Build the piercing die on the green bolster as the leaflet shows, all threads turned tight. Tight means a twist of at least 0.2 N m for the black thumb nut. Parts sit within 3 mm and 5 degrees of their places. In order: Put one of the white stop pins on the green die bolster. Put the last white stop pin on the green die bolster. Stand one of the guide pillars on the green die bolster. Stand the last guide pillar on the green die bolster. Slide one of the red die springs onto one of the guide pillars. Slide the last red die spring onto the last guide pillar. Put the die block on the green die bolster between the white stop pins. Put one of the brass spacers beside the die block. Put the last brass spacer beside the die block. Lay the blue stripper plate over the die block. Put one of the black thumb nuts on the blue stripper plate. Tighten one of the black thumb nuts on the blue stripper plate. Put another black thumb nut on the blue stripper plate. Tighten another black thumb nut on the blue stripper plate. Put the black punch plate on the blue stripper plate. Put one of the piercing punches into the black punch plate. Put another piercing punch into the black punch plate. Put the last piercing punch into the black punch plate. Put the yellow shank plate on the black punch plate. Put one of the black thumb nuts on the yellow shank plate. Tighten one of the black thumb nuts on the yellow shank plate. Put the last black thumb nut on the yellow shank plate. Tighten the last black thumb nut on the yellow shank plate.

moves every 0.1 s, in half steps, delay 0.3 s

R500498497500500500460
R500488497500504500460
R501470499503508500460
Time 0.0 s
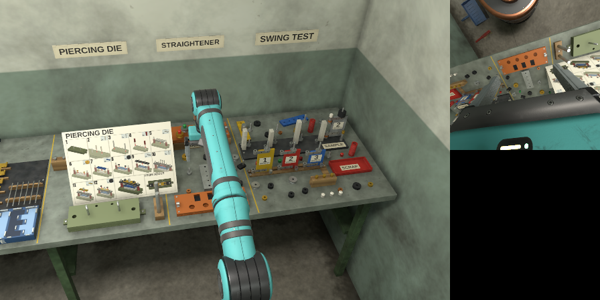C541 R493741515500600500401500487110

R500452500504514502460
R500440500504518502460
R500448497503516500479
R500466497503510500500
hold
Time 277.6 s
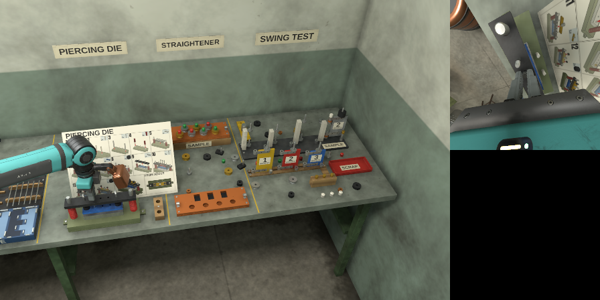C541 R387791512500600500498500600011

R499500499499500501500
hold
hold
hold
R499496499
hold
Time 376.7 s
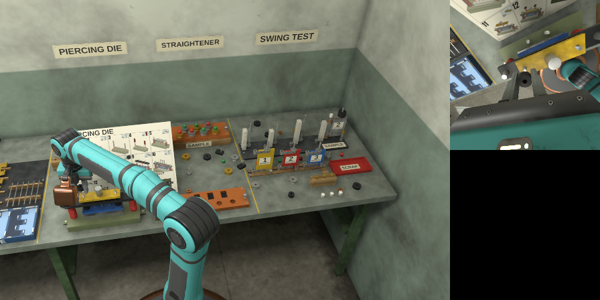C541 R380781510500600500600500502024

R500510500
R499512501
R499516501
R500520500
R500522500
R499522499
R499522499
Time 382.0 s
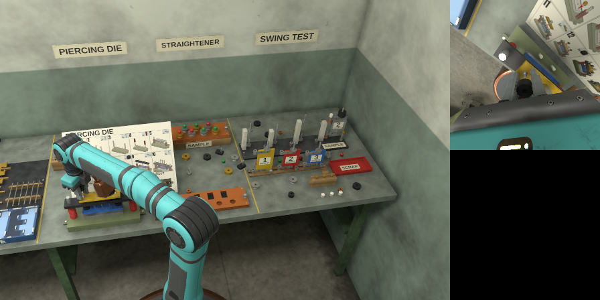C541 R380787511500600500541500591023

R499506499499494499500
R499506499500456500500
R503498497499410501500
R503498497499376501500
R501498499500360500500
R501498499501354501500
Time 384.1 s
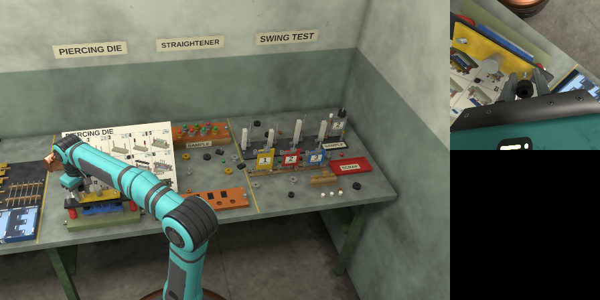C541 R379788511500600500454500411033

R501498499500352500500
R501498499500352500500
R501498499500352500500
R501498499499352501500
R500498497499352501500
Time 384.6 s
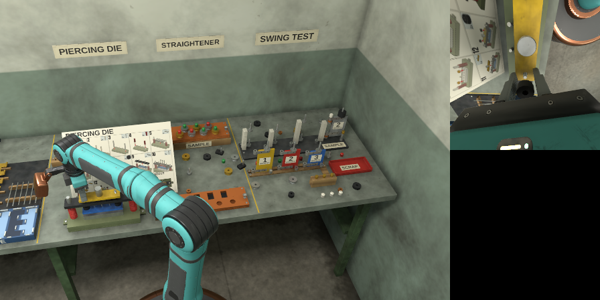C541 R380788511500600500554500416033

R501498499500366500500
R501498499500444500500
R501498499500534500478
R501498499500604500500
R501498499500634500500
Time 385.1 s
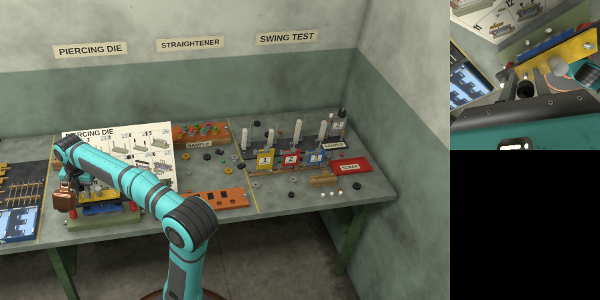C541 R379788511500600499600500503033

R500498497500646500500
R500498497500648500500
R500498497499648499500
R500498497499648499500
R499498499499648499500
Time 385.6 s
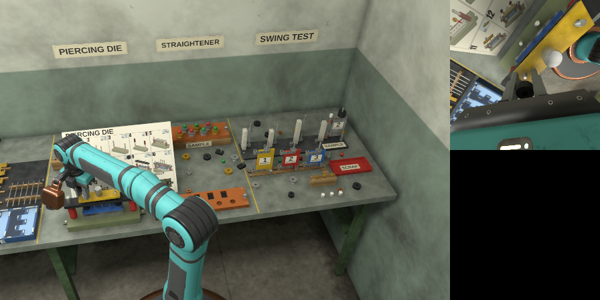C541 R380788511500600500587500451025

R499498499499648499500
R499498499501648499500
R500498497501648499500
R500498497501648499500
R500498497500648500500
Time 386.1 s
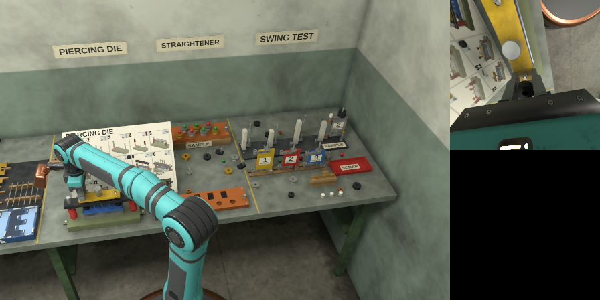C541 R380788511500600499501499400025

R500498497499648499500
R500500497499650499500
R500500497500650500500
R499500499500648500500
R500500497500648500500
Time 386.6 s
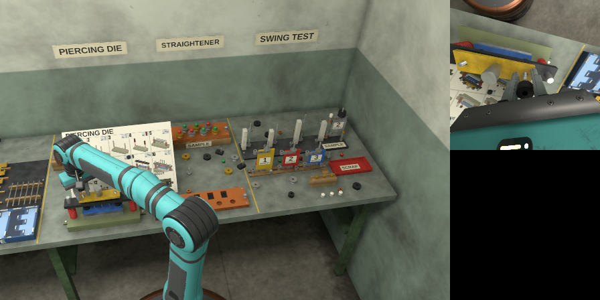C541 R380788511500600500414500449025

R500500500499648501500
R501500499499648501500
R501500499497648500500
R501500499497650500500
R501500499497650500500
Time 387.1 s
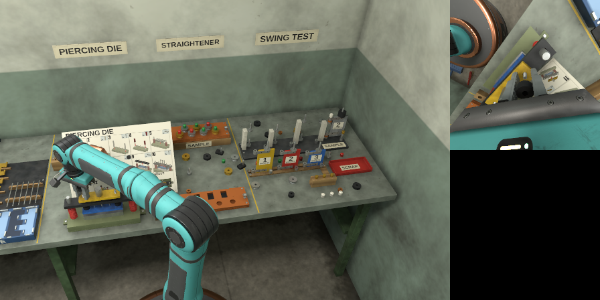C541 R379788511500600500413500549025

R501500499500648500500
R501500499500640500500
R501500499500602500500
R501500499497558500500
hold
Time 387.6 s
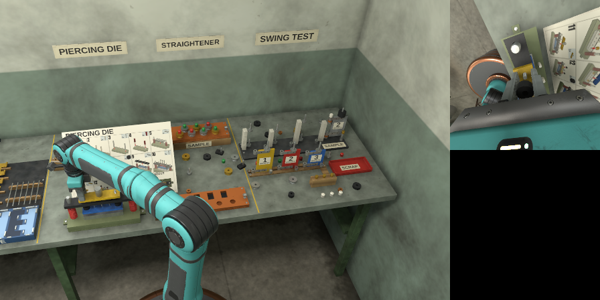C541 R379788511500600500499500600025

hold
hold
hold
R500500497499454501510
R500500497499408501509
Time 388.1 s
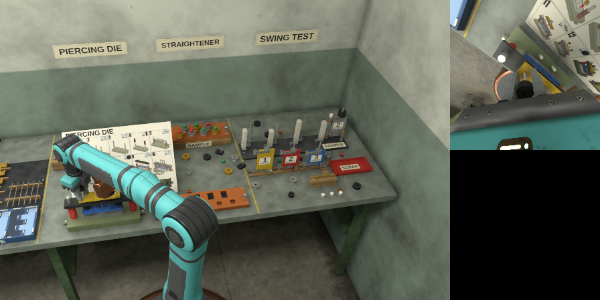C541 R379788511500600500542500591025

R501500499499370501500
R501500499501356501500
R501500499501352501500
R501500499501350501500
R501500499501350501500
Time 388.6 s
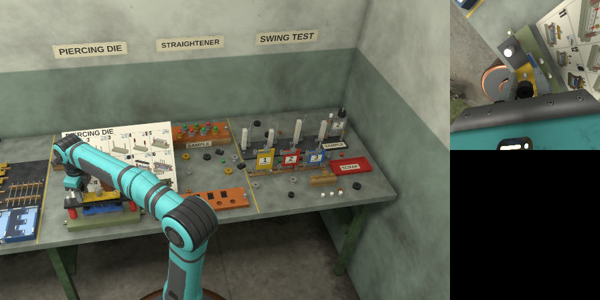C541 R379788511500600499506501600034

R501500499501350501500
R501500499501352501500
R501500499501352501500
R501500499501352501500
R501500499500352503500
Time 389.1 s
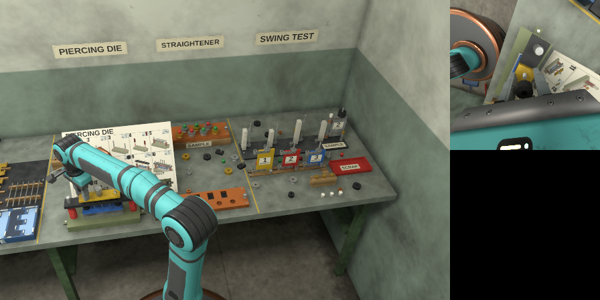C541 R379788511500600499416501555034

R501500499500350503500
R503500500500350503500
R501500501501352501500
R500500500500352503500
R501500499500352503500
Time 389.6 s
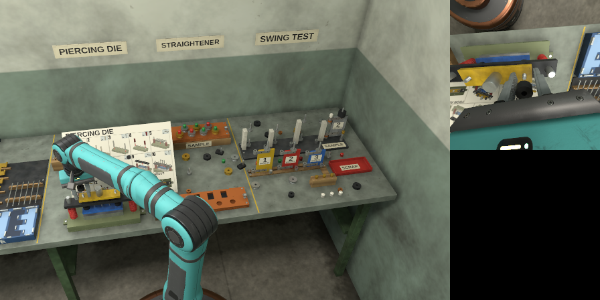C541 R379788510500600499411500455034

R501500499500352503500
R501500499500352503500
R501500499501352501500
R501500499500350500500
R501500499500350500500
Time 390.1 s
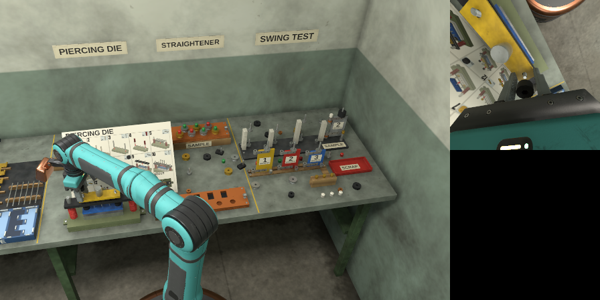C541 R379788511500600499494500400034

R501500499500350500500
R501500499500352500500
R503500500500352500500
R503500500500368500500
R501500499500444500500
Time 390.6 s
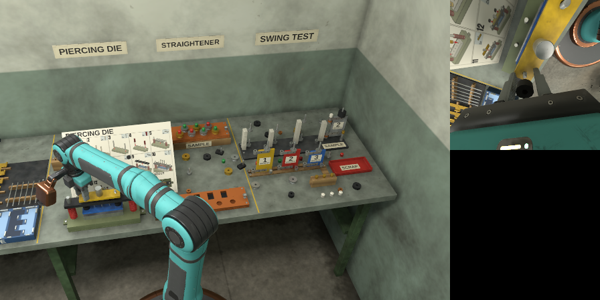C541 R379788511500600499583500445034

R500500500500534500477
R500500500500602500500
R500500500500634500500
R500500497501646499500
R500500497501650499500
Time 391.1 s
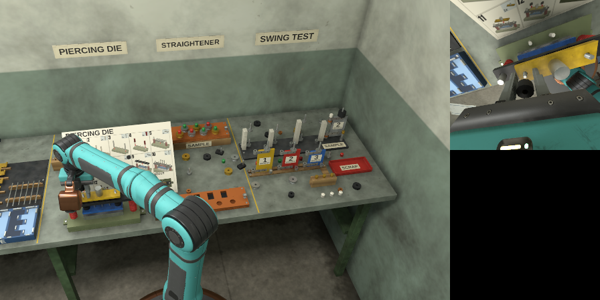C541 R380788511500600499600500505025

R500500497500650500500
R499500496500650500500
R497500497500652500500
R497500497500652500500
R497500497500652500500
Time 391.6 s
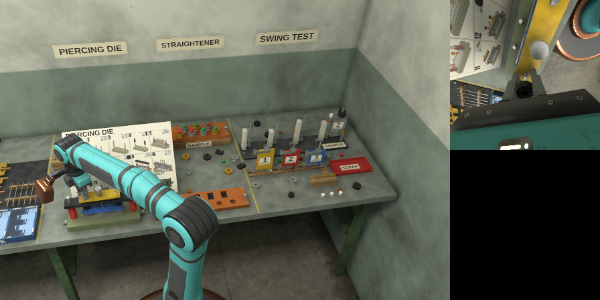C541 R380788511500600499560500420024

R499500499499650499500
R499500499499650499500
R500500497499650499500
R499502496499652499500
R499502496499652499500
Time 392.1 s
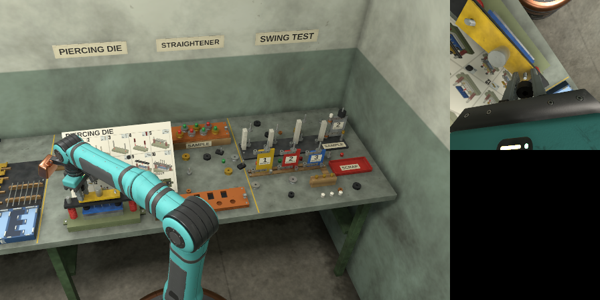C541 R380788511499600500461499408024

R500502497499652499500
R500502497499650499500
R500502497499650499500
R500502497500650500500
R500502497500652500500
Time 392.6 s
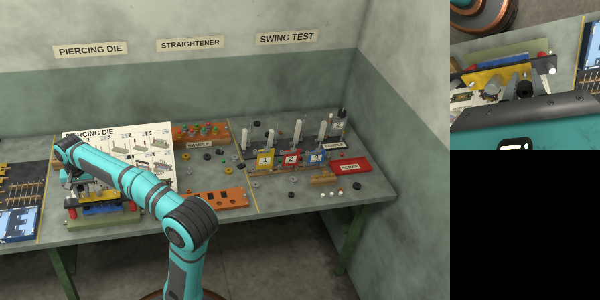C541 R380788511500600500401500488024

R500502497499652501500
R501502499497650500500
R501502499497650500500
R501502499497650500500
R501502499499644501500
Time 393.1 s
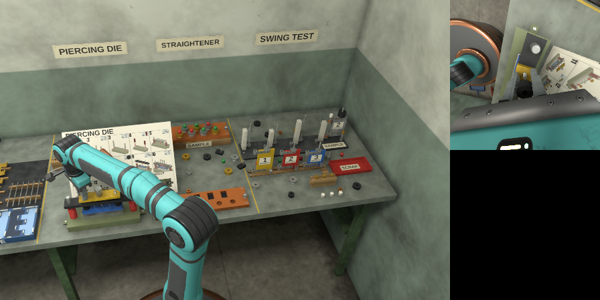C541 R379788511500600500440500580024

R501502499499604501500
R501502499499560501500
hold
hold
hold
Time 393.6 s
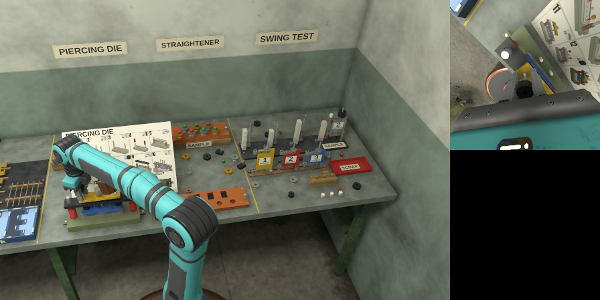C541 R379788511500600500532500595024

hold
R501498499500500500500
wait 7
R501500499499456501510
R502502496499410501500
R502502496499372501500
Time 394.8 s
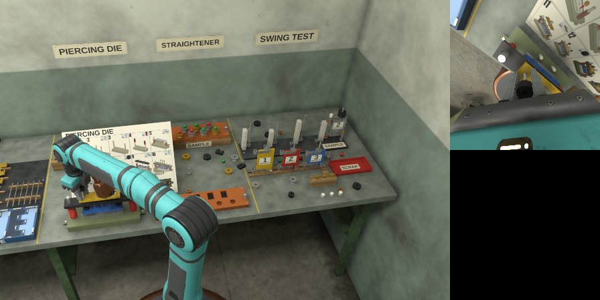C541 R379788511500600500541500591024

R501502499500358500500
R501502499501352501500
R501502499501352501500
R501502499501352501500
R503502500501352501500
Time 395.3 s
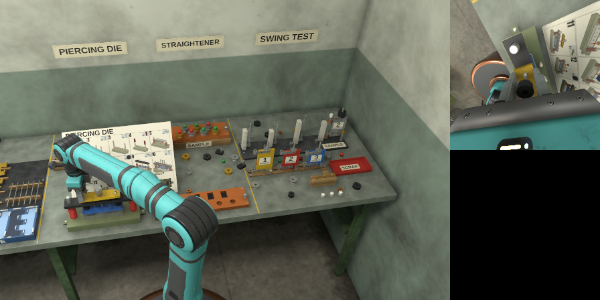C541 R379788511500600499485501599034

R503502500501350501500
R501502501501350501500
R501504501503350503500
R501504501503352503500
R503504500503352503500
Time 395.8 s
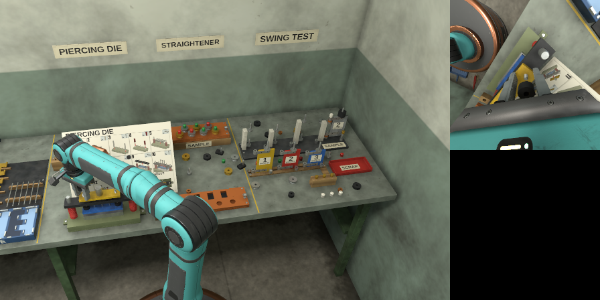C541 R379788510500600499407501537034

R501504501501350504500
R501504501500350503500
R501504501501350501500
R503504500501352501500
R501504501503352503500
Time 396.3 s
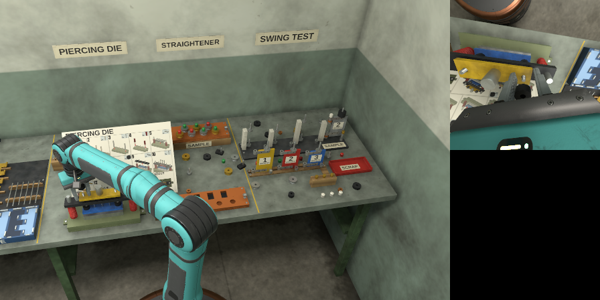C541 R379788510500600499422500438036

R500502500501352501500
R500502500501352501500
R499502499501350501500
R499500499501350501500
R501500501501350501500
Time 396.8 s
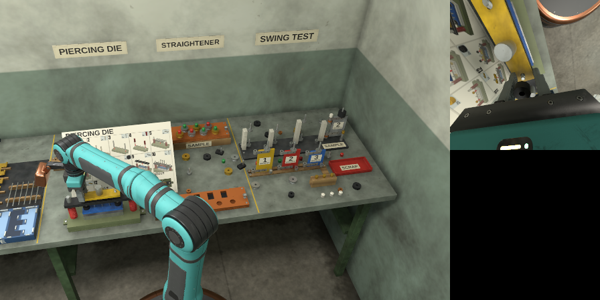C541 R380788511500600499515499401033

R503502503501352501500
R503502506503350503500
R503504511503366503500
R501504518504442502500
R497506523506530500476
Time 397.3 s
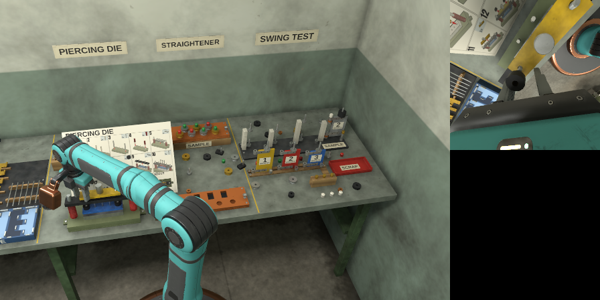C541 R379788509500600498593499463036

R495506524507598499500
R497506523510630499500
R501506521510642499500
R507504519509648497500
R511504517506650497500
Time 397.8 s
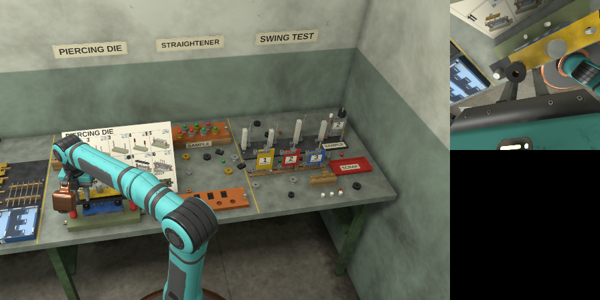C541 R380788508501600496599499488029

R517504514506652494500
R521504513504652493500
R527504510503654492500
R530506508502654490500
R504496499500500500500 B500500500
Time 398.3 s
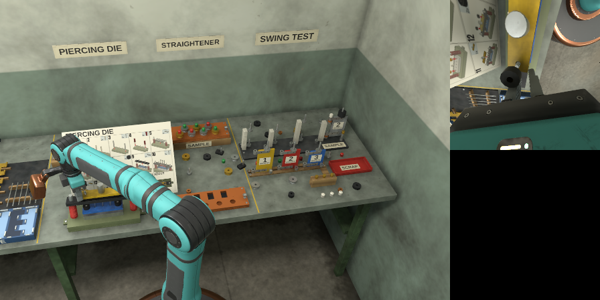C541 R376788509497600497543498410016

R506498497500472503500
hold
R506498500
hold
hold
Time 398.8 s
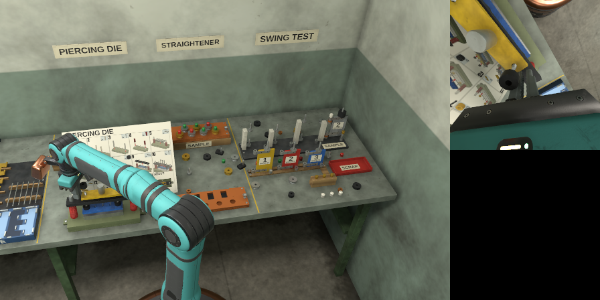C541 R375787510497600499483498401008

R506498500
R504498499
R501498499
hold
R499496499
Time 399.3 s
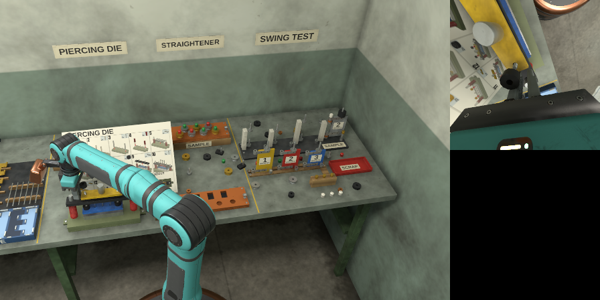C541 R375788510496600498497498400011

R499496499500502500500
hold
R499496499
hold
hold
